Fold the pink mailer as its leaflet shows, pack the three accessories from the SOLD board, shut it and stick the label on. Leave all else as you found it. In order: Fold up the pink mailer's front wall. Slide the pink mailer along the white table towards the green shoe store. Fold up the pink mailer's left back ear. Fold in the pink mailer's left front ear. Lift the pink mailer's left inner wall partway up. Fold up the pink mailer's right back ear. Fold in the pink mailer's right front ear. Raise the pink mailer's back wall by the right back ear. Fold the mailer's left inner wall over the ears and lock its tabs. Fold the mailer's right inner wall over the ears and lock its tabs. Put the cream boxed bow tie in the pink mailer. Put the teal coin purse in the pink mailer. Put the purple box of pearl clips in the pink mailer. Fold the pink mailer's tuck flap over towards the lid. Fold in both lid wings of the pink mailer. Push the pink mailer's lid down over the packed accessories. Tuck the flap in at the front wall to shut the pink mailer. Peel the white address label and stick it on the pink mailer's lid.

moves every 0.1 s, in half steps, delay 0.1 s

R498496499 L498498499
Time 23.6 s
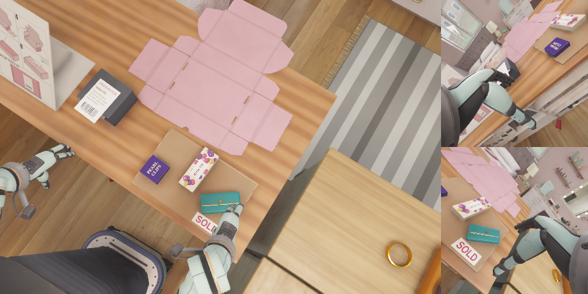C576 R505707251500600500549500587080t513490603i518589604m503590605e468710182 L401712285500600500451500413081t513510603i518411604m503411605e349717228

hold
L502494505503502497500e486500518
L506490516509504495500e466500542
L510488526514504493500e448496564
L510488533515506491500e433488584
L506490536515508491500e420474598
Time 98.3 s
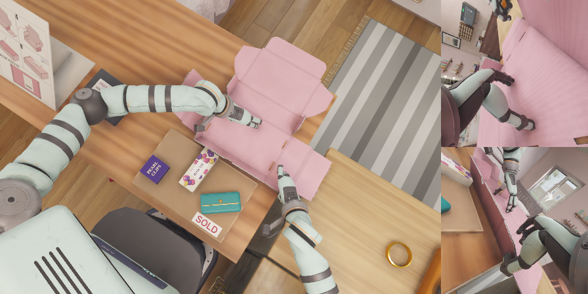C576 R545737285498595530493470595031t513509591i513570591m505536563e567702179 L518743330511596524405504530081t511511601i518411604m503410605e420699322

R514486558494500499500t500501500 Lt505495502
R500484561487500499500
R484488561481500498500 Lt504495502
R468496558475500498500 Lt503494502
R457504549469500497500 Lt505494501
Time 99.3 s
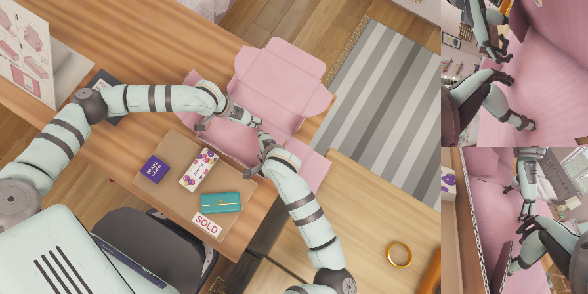C576 R530740304501599486493514599030t512510591i513570591m505536563e565699222 L519743330512596524405504530081t512512601i518411604m503410605e420699322

R469518491485500500500 Lt503495501
R485508495491500500500 Lt505495501
R506492501502500501500
R539470506519500502500 Lt501494501
R561456505531500503500t501499499 Lt505495502
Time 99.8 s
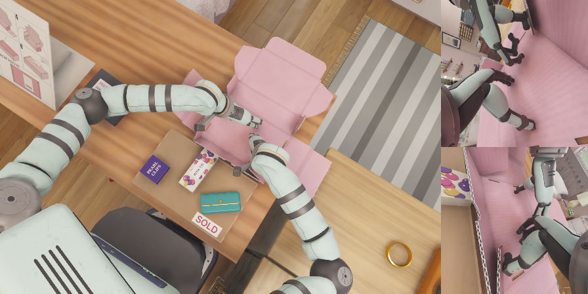C576 R530740303501599485493515599030t513510591i513570591m505536563e565698221 L519743330511596524405504530081t512511601i518411604m503410605e420699322

R566454494536502503500 Lt504495502
R563458482536500503500t500499500 Lt505495502
R558462473537496501500 Lt505494502
R550466480531490498500
R540468504518478495500 Lt504494501
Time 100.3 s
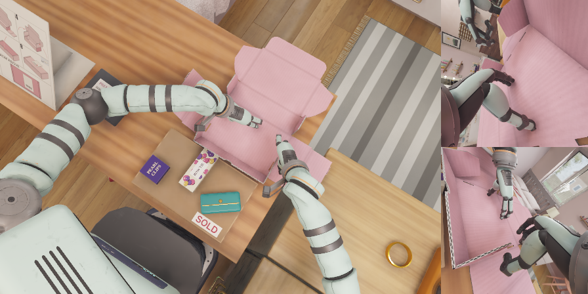C576 R544729299500599516491484598031t513509591i513570591m505536563e570697203 L519743330511596524405504530081t512512601i518412604m503410605e420699322

R530472526507470490500t500504500i500496500 Lt503495501
R526478540499468488500t500505500i500495500 Lt501494501
R524484545493466490500i500495500 Lt505495501
R523492547491466492500t501505499i501495500 Lt504495501
R522500549488466493500t501504500i501495500
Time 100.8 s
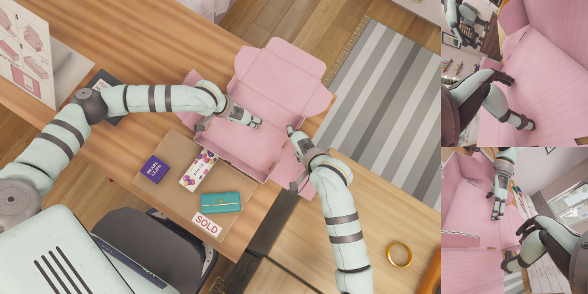C576 R553724308502598518461484591024t513513591i513565591m505536563e572691206 L519743330512596524405504530081t511511601i518411604m503410605e420699322

R522500549488466493500 Lt505495501
R521500551488468493500i500498500
R521502551488468493500t500501500 Lt504495502
R522502549490468493500t500501500
R522502545490472493500t500500499i500498499m500500499 Lt505494502
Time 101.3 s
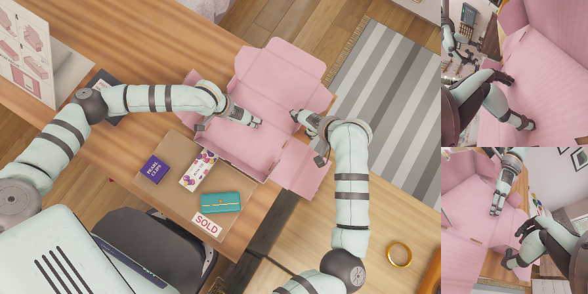C576 R559724322504600507431498573018t514517591i514560591m505536563e564686233 L519743330512596524405504530081t512512601i518412604m503410605e420699322

R515500535492476494500t500501500i500501500 Lt505494502
R510500522494484493500i500501500 Lt504494501
R506500511 Lt503495501
Rm500500501 Lt501494501
R504500502500500500500 Lt505495501
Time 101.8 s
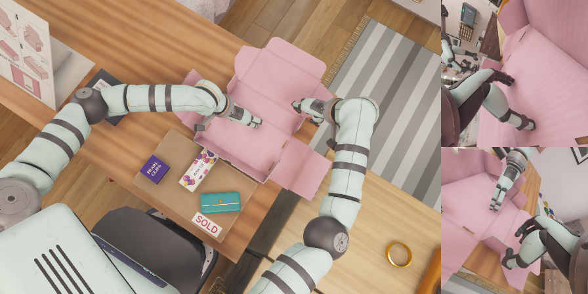C576 R562724327507600503423503563017t514518591i514561591m505536562e557682245 L519743330512596524405504530081t512511601i518411604m503410605e420699322

Lt504495501
hold
Lt505495501
Lt505495502
Lt504495502i502515504
Lt503494502
Lt505494502
Lt504494502
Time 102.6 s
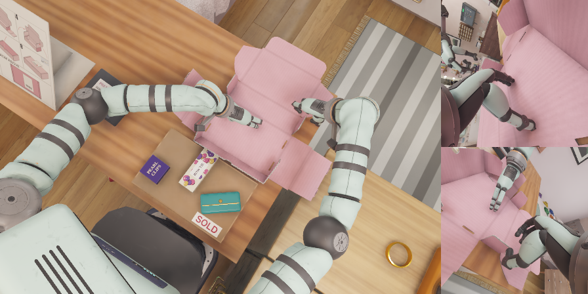C576 R562724327507600503423503563017t514518591i514561591m505536563e557682245 L519743330511596524405504530081t512512601i518412604m503410605e420699322

Lt503494501
Lt505495501
hold
Li503515503
Lt506494502
Lt505494501
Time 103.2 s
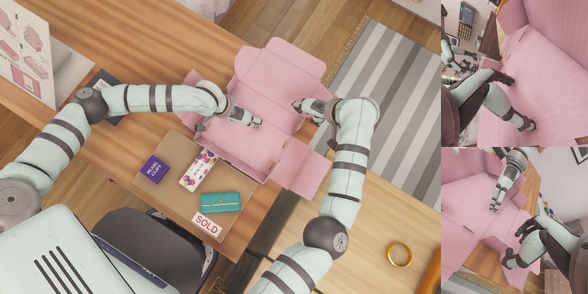C576 R562724327507600503423503563017t514518591i514561591m505536563e557682245 L519743330510596524405503530081t512512602i518412604m503410605e420699322

hold
L494530504
hold
Lt505493502
hold
hold
Lt505492502
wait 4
Lt505491502
R499502502
R500516504
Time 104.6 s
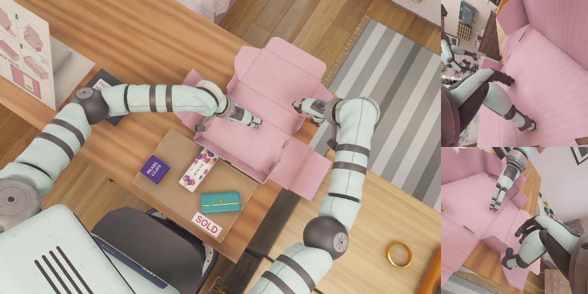C576 R562724327507600503423503563017t514518591i514561591m505536563e557682245 L519743330510596524404503530081t512512602i518412604m503410605e420699322

R500534504 L494532504
R499542506 Li504515503
R499540506
R500526504
R501510503
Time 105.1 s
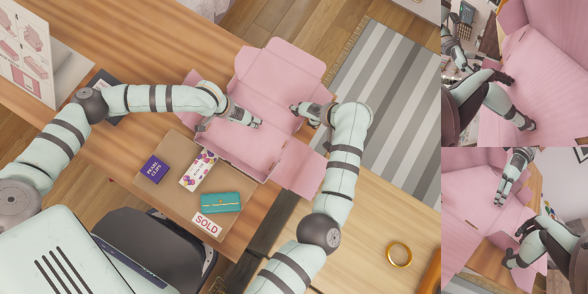C576 R562734328507600503422503563017t514518591i514561591m505536563e553685247 L519743330510596524404502529081t512512602i518411604m503410605e420699322

hold
Rt500502500i500498501
Rt501505500i501495501
hold
Ri501495500
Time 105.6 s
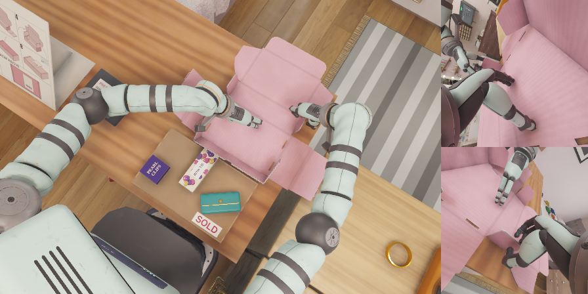C576 R562734328507600503422503563013t514521591i514558592m505536563e553685247 L519743330510596525404502529081t512512602i518411604m503410605e420699322

Ri500494500 Lt505491502
Rt500501500i500494500
Rt500502500i500494500
Rt500503500i501494500
Rt500503500i501494500
